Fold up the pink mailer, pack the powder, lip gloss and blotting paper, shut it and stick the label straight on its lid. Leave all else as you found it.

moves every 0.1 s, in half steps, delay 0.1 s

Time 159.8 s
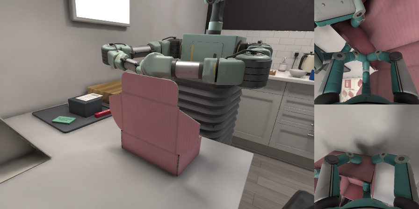C521 R491591418490594469592521534027t500479633i518510633m480511633e445524481 L483580402473595513572529437001t500510633i506496631m493494631e567520379

Li521491514m480501511
R497494500t500498500i502501500m499501500 L504548502
R501454504 L506518501i521491514
R500406510t500497500i503502500m498501500 L509480498498502494500t500501500i522491514m480501512e497474500
R489376519501494502500i502501500m499500500 L528456494494516499500e522456486
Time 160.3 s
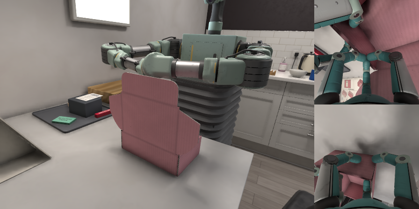C521 R491587418490594469592521534030t500478633i520511633m480512633e445523482 L484579401474596513573528437004t500509632i507493633m489496634e567520379

R472372526504488502500t500497500i503502500m498501500 L553438490486534505500t500502500i519494508m493498503
R441396538507478502500t500497500m498501500 L586434477478556514500i495503495m511498493
R411422546508468504500t500497500i502502500m498501500 L608446470473572518500i503496500m497488501
R387456557510464503500t500496500i503502500m497501500 L619460464472582519500t500495497i496500492m500493495
R376482568510462503500 L617466462470586520500t500503500i507494494m507501493
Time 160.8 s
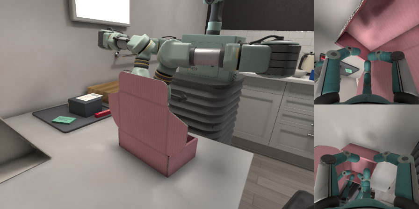C521 R480565425493595471586521547038t500473632i523513633m477514633e440506492 L498569397471595510546523414026t500511632i524487642m479489641e579510373

R371498579511462504500t500496500i504502500m496502500 L617468462470586520500t500515501i501499492m498498493
R372502583511460504500t500498500i502501500m498501500 L619470461470586520500i497502495m501500496
R374502585511460504500t500495503i504502503m495503503 L619468461470586520500t500506501i494504498m505502499
R376502585511460504500t500497502i504502503e495494602 L621470460470586520500t500494500i489506499m505503499
R375500584511460504500t500495505i505503505m495503505 L615468459470586520500i495503500m504503500
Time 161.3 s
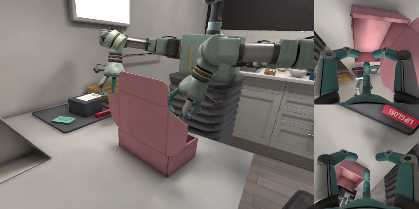C521 R453565442498597477569518570049t500467634i528516634m472516634e434505520 L522563388463592510483504402028t500522633i521488633m483490633e610506368

R375500584511460504500t500497503i503502503 L610468456470586520500t500497500i495503500m501500500
R374500585512460506500t500495506i504502505m496502505 L590462446469588522500t500498498i497502497m504502497
R374502585512460506500t500498502i501501502m499501502 L567458433469588522500t500497497i495503496m506503496
R374502585512460506500t500496505i504502505m496502505 L536452416469588522500t500498498i497502497m504502497
R374502585511460504500t500499502i501501502m499501502 L508450405467588520500t500502501i501499501m498499501
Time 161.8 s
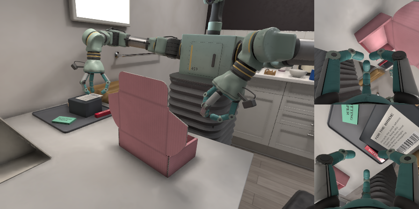C521 R426566460501599485545513588061t500462640i533519640m466519640e435504538 L541555376456589516430478432012t500515631i513493630m489494630e636506372

R374502585511460504500t500494506i505503506m496502506 L473454407469588522500t500505502i504498503m494497503
R374502585511458504500t500499501i501501502m499500502 L442464416469586522500t500505502i505497503m493496503
R375502584512458506500t500494503i505503503m495503503 L419480418473574518500
R381506582512460506500i503501501m497502501 L408492420478558514500
R405534566512460506500t500493501i505503501m495503501 L431498440486536508500
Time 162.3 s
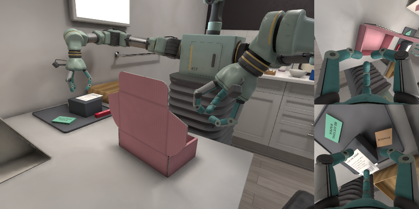C521 R399567478502600493517506598074t500455646i539523646m461522646e435504542 L532547357456586525410457489023t500520633i517490633m483490633e627503370

R434562549511462504500t500496500 L463500468
R467558526508470504500
R490532513
hold
R503498500
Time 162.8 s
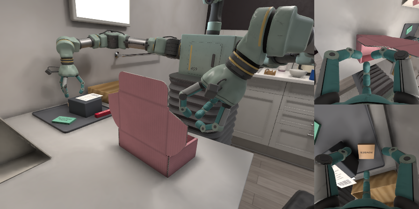C521 R388576486501600500496500600082t500451646i542525646m458524647e434507539 L525548352456586526411455501024t500520633i518490633m483490633e614503369

hold
hold
R503498500
hold
R507494502
R508494501
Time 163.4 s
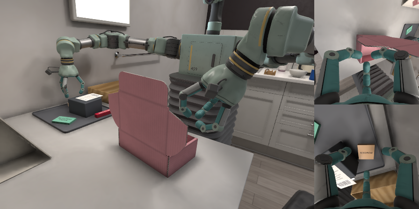C521 R387576486500600500496500600083t500450646i542525646m458525647e434507539 L525548352456586526411455501024t500520633i518490633m483490633e614503369

hold
hold
hold
R511520501498502504500t500501500i499499500m501500500
R518544504496504505500t500504500i495497500m505497500e502518516
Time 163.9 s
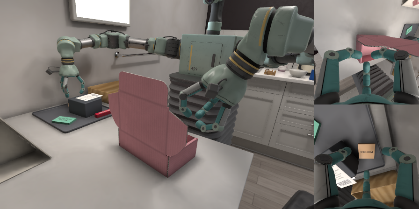C521 R388576486500600500496500600083t500450646i542525646m458525647e435507539 L525548351456586526411455501024t500520633i518490633m483490633e614503369

R519562505495504506500t500501500i500499500m501500500e501520514
R512560503496504505500i501500500e498520501
R507550502m498501500e498520494
R504536499498502501500t500501500i499500500m501499500
R501524494t500505500i494497500m506496500
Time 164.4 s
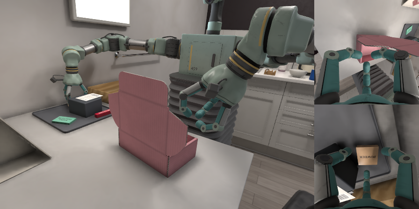C521 R390588487497600498499502600080t500452646i542524646m459524647e435511542 L525548352456586526411455501024t500520633i518490633m483490633e614503369

R500514490t500503500i498499500m502499500
R495508481500496500500t500503500i496498500m504498500
R492504473502492499500t500499500i501500500m499501500
R489504466503486498500t500499500
R489506466504482495500t500505495i496498495m503498495
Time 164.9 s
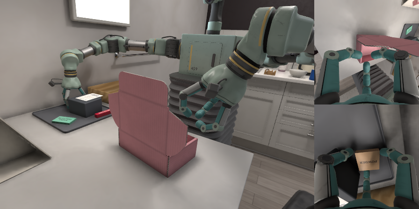C521 R389591483497600498496502600072t500455646i538522646m462522647e434513538 L525548352456586526411455501024t500520633i518490633m483490633e614503369

R492506471504482495500t500505496i495497494
R496504478503484498500t500506494i495497494m504497494
R499502488502490499500t500502501i498499501m502498501
Rt500506501i494496501m507496501
Rt500509500i489493500m512493500
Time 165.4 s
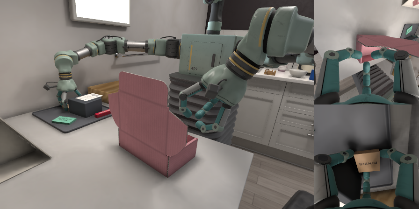C521 R387593478500600500485500599067t500459643i536521642m464521643e433514529 L525548351456586526411455501024t500520633i518490633m483490633e614503369

Rt500510498i488492497m513493497
Rm511495497
Ri487492497
R503488500
R504472502i488492497
R502436503
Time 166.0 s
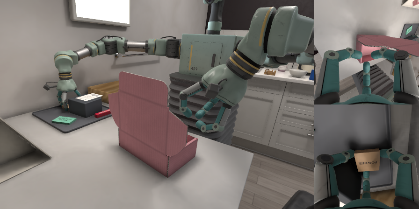C521 R387593478500600500485500599063t500461643i535520643m466519643e433514528 L525548351456586526411455501024t500520633i518490633m483490633e614503369

R502402503
R503378500
R504378499m511497498
R503412500
R503452500
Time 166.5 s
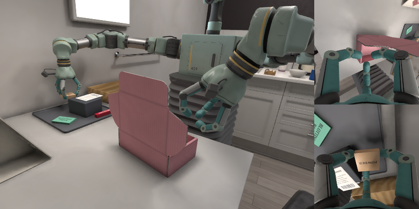C521 R387574478500600499485501599063t500461643i535520643m467519643e434505531 L525548352456586526411455501024t500520633i518490633m483490633e614503369

hold
hold
hold
R504496502
R529496488500508500500
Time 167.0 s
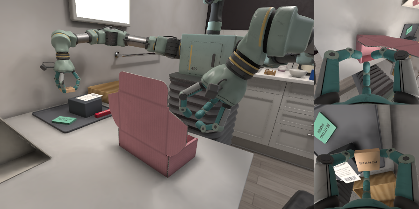C521 R387569478500600500485500599063t500461643i535520643m467519644e434503531 L525548351456586526411455501024t500520633i518490633m483490633e614503369

R572496462500524500500
R614494438500538500500
R637494425500546500500
R644494422500548500500m511498497
R644494419500548500500
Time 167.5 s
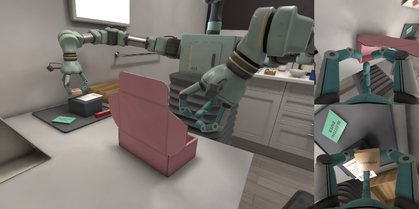C521 R402569469500600500503500600063t500461643i535520643m467519644e434502532 L525548352456586526411455501024t500520633i518490633m483490633e614503369

R643494420500550500500
R643494420500550500500e501494433
R643496423499550498500e504494424 Le496496501
R644494422499550498500
R643494423499550498500
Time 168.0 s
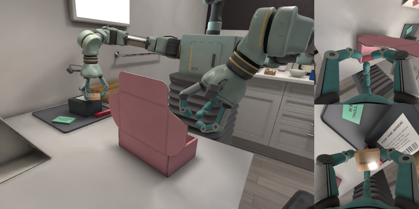C521 R431568452499600500537500593063t500461643i536520643m468520643e434501522 L525548351456586526411455501024t500520633i518490633m483490633e614503369

R643496423500550500500 L501496502
R643496423500548500500
R641496421500548500500
R640496420499550498500
R638496416499550498500
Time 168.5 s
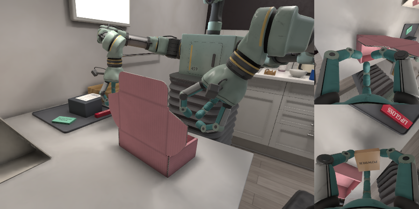C521 R461568434499600500567501574063t500461643i536520643m468520643e438501500 L525548351456586526411455501024t500520633i518490633m483490633e614502369

R630498407499550498500t500508498m509496498
R619500396499550498500
R603510388500548500500
R586522386500546500500
R561548405500536500500
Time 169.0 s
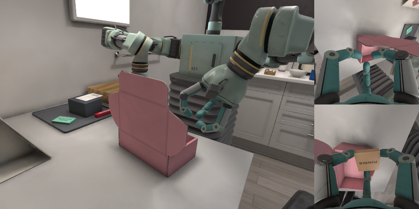C521 R488568413500600500589500545063t500461643i536520643m467520644e450504472 L525548351456586526411454501024t500520633i518490633m483490633e614502369

R530574437
R504594469
R492598486497502500500 L499496506498500501500
R491586495
R496564498
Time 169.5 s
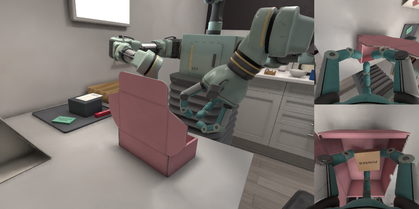C521 R495584399500600501595500530063t500461643i536520643m467520644e460516460 L525548351456586526411454501024t500520633i518490633m483490633e614502369

R498538501
R500516503
hold
hold
hold
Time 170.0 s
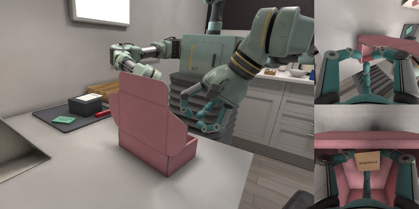C521 R494593398500600500595500530063t500461643i536520643m467520644e461522460 L525548351456586525411454501024t500520633i518490633m483490633e615502369

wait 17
R500496503t500507498i488493497m509498498
hold
Rt500504499i494497499m504499499
Rt500500501i499500500m500499500
Rt500498502i501500502m499500502
Rt500497503i502501503m498501503
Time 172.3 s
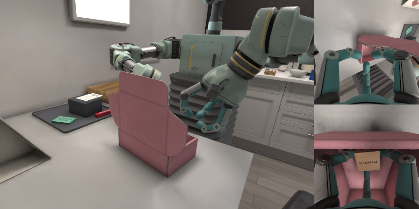C521 R494593398500600500595500530065t500460644i537521644m466520644e461522460 L525548351456586525411454501024t500520633i518490633m483490633e614502369

Ri502501502
Rm499501501
Rt500498500m498501500
Rt500498500m497501500
Rt500495500i503502500m495502500
hold
Rm497502500
Rm498501500
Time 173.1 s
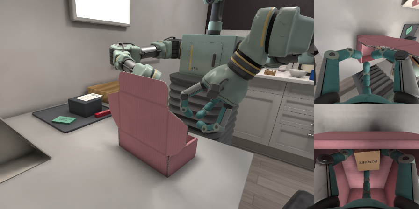C521 R494593398500600500595500530077t500453646i541523646m461523646e461521460 L525548351456586525411454501024t500520633i518490633m483490633e614502369

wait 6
R498496504
R496496505
hold
hold
hold
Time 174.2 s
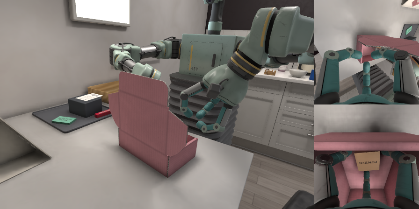C521 R493592399500600500595500530079t500452646i541524646m459524646e461521460 L525548351456586525411454501024t500520633i518490633m483490633e614502369

R501456504
R502416509500502500500t500501500i499499500m501499500
R497390520500506500500
R489394539500514500500t500503500i497498500m503499500
R475414562500526500500t500504500i495498500m505497500
R461432583500536500500i497499500m503498499
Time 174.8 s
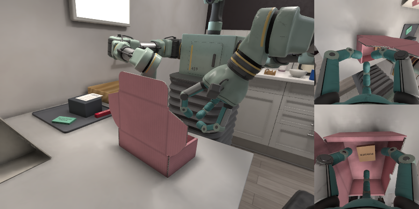C521 R493578401499600500596501527077t500453647i540523646m460523646e458512462 L525548351456586525411454501024t500520633i518490633m483490633e614502369

R452450598500542500500t500503500i497498500m503498500
R448458603500544500500t500506499i493495499m507496499
R444470604500546500500t500503497i498499498m501499498
R441480601502546499500t500502499i497498499m503498499
R437492602502546499500t500500497i501501497m499501497
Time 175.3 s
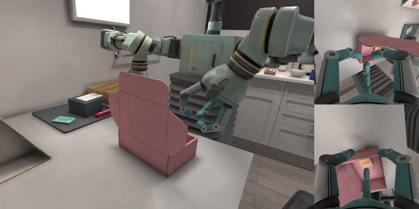C521 R484567420499600499600501498062t500460645i533519645m467519645e446506480 L525548351456586525411454501024t500520633i518490633m483490633e614502369

R435502599502546499500t500502494i499499494m501500494
R432512598500546500500m501500494
R430516599500546500500t500504494i498499494m502499494
R429518598500544500500i497498494m503498494
R429518598502544499500t500505495i496498494m504497494
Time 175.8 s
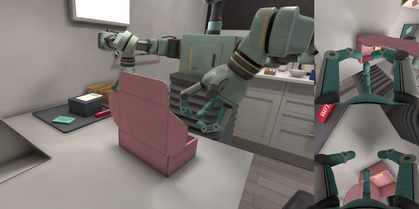C521 R470568441500600499594500465057t500463638i532518638m469518638e436509503 L525548351456586525411454501024t500520633i518490633m483490633e614502369

R431522597503546500500t500501498i496498496m504497496
R429528595501544502500t500501498i496498498m503498498
R427548589501532502500t500502499m502499500
R431566578500520500500t500503498
R452556555t500500501m501500500
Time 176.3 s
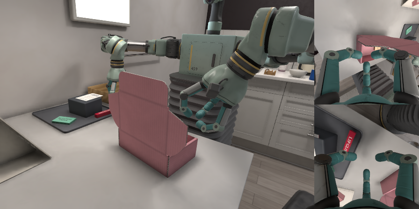C521 R454574461500600500578500437046t500467634i526515633m474515632e433514528 L525548351456586525411454501024t500520633i518490633m483490633e614502369

R475532530t500502500i496498498m504498498
Rt500500501i499500500m501500500
Rt500502499i497498499m504498499
Ri502501501m498501501
Rt500501499i499499500m501499500
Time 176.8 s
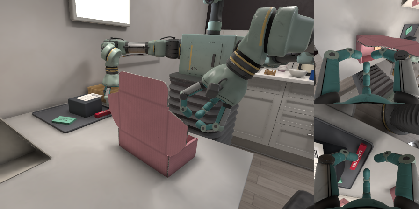C521 R448581468500600500575500434041t500469634i523514632m476514632e434517537 L525548351456586525411454501024t500520633i518490633m483490633e614502369

Ri502501501m498501501
hold
R503496498
hold
hold
hold
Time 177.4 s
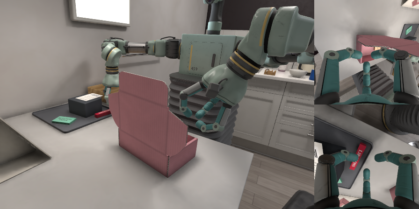C521 R448581468500600500575500434042t500470633i525514633m475514633e434517536 L525548351456586525411454501024t500520633i518490633m483490633e614502369

hold
R500516503495498504500
R495536506492498506500
R490552510492498506500
R487554510
R488548507
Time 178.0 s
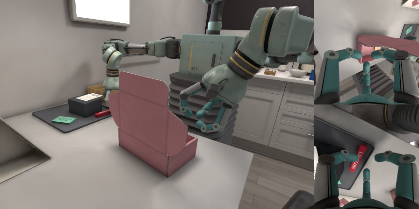C521 R447586468497600497576500435042t500470633i525514633m475514633e434519538 L525548351456586525411454501024t500520633i518490633m483490633e614502369

R491538502
R494528499
R498518497t500505500i496498500m504498500
R498510497t500506500
R498504497i496498500m504497500
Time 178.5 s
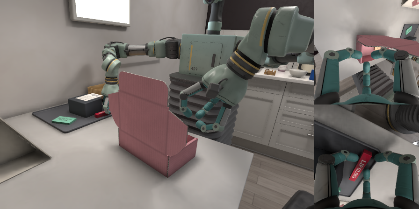C521 R445594468497600496576500435040t500471633i524514632m476514633e435523539 L525548351456586525411454501024t500520633i518490633m483490633e614502369

Rt500504500i496498501m504497500
Ri496498500m504497500
Rt500503500i496498501m505498500
Rt500498500i500500501m505497500
Ri501501500m505497500
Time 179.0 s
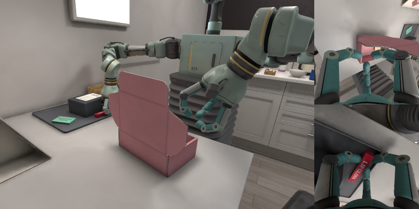C521 R444595468497600496576500435028t500477633i518511633m482511633e435524539 L525548351456586525411454501024t500520633i518490633m483490633e614502369

Rm505496500
Rm505496499
Rm505496499
R504494502t500504499i497498499m502498498
R506490501t500507497i494496497m504497496
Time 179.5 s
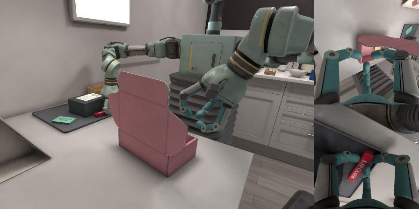C521 R444595468497600496576500435025t500474633i519511632m488508634e435524539 L525548351456586525411454501024t500520633i518490633m483490633e614502369

R510476500t500509496i492495496m507495494
R517458499m507494494
R525432496t500508497m507493495
R528408494m504492496e495456486
R527388489i498496499
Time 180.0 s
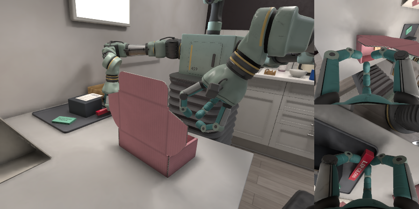C521 R447590468497600496576500435018t500477632i513509630m491509632e434521538 L525548351456586525411454501024t500520633i518490633m483490633e614502369

R523386490
R517416492
R509454498
Ri499496498m502491496
hold
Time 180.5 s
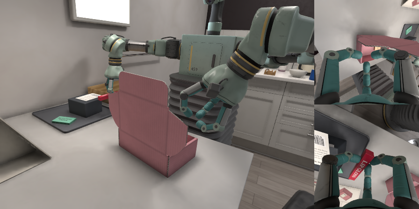C521 R451571466497600496576500435018t500477633i512509631m491509632e434512536 L525548351456586525411454501024t500520633i518490633m483490633e614502369

hold
hold
R534496459500476500500
R566494416497452500500
R594492382497432500500i497497497m505494495
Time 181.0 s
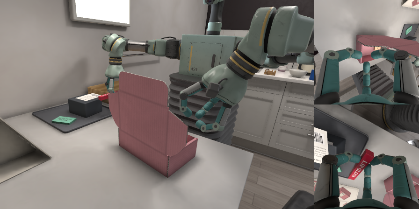C521 R453570463497600496580500440017t500477633i512509630m491508632e434512535 L525548352456586525411454501024t500520633i518490633m483490633e614502369

R602492373496426498500
R605492374498426497500
R603492375498426497500
R603494378496426498500
R603496378496426498500
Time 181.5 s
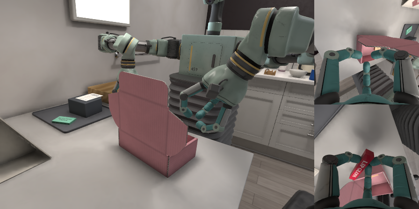C521 R474569435502600494599498489017t500478633i511509630m492509632e436511503 L525548351456586525411454501024t500520633i518490633m483490633e614502369

R604498379496426498500
R604502379496426498500
R605504381495426496500
R605508384495428496500
R599520393495432496500
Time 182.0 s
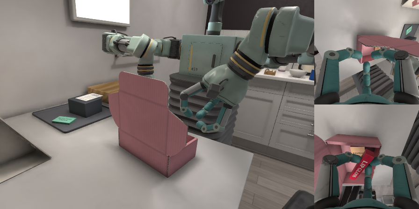C521 R496570409507600494590496543017t500478633i511509630m492509632e450509473 L525548351456586525411454501024t500520633i518490633m483490633e614502369

R588540407496440498500i499496498m503492495
R558568438497460500500
R531588468
R509596493
R503588500
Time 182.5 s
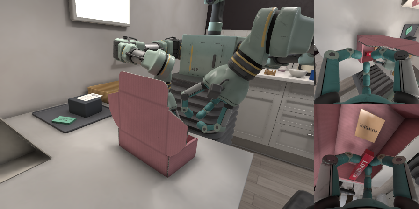C521 R510582393509599496571496570017t500478633i511509630m492509631e466515455 L526548351456586525411454501024t500520633i518490633m483490633e614502369

R500570503
R500548503t500505497i499497499m503495497
R500526503t500502499i500499500m501498499
Rt500499500i501500500m499500500
Rt500498500i502501500m498501500
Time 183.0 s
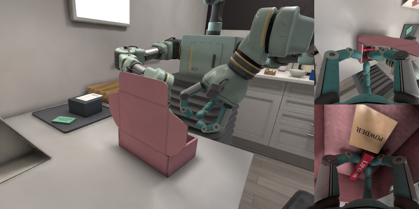C521 R510595393509599495571496570018t500477633i512509630m492509632e467524454 L525548351456586525411454501024t500520633i518490633m483490633e614502369

Rt500497500i503502500m497502500
Rt500496500i504502500m496502500
Rt500494500i508503502m487505501
Rt500498500i508503502m488503501
Rt500501500
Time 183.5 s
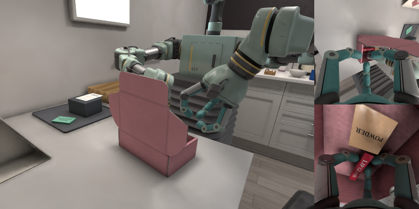C521 R510595393509599495572497570032t500471633i518512631m484513632e467525455 L525548351456586525411454501024t500520633i518490633m483490633e614502369

Ri504501501m496500500
Rm498500500
hold
R500490503
R500456503
R501416504
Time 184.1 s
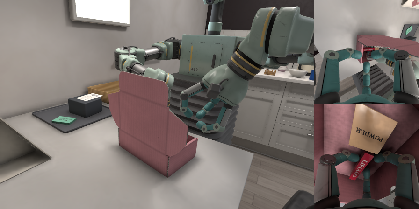C521 R510594393509599495572497570038t500472633i523513632m477514632e467525455 L525548351456586525411454501024t500520633i518490633m483490633e614502369

R502386506
R500378513t500499499i502501500m498501500
R478398540500498500500
R449422572501498502500t500497500i503502501m497501500
R419448595501496502500
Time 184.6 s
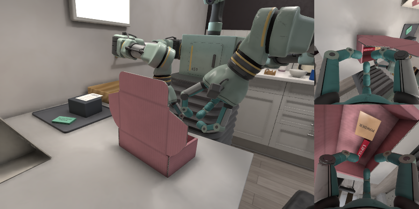C521 R508573396509599495571497570041t500472632i525514632m475515633e465511456 L526548351456586525411454501024t500520633i518490633m483490633e614502369

R402462606502496503500t500497501i503502501m497502501
R394470605t500497501i503502501m497502501
R389474601502496503500t500497502i504502504m496502504
R382478589502496503500t500496503
R372484573502496503500t500497503i503502504m497502504
